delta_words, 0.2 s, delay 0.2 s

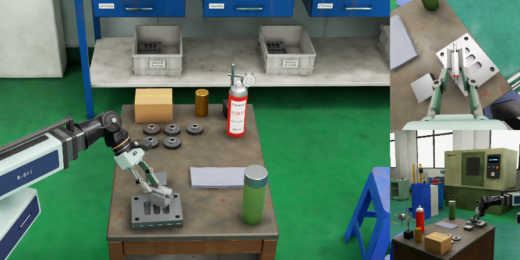R -120 1182 1370, 56 78 -29, -46 0 -89, 30. Base. Camera 1263, 1 58 81, 100 -1 0

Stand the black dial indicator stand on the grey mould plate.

R right 8 up 49 away 18 ccw 2 B500500500
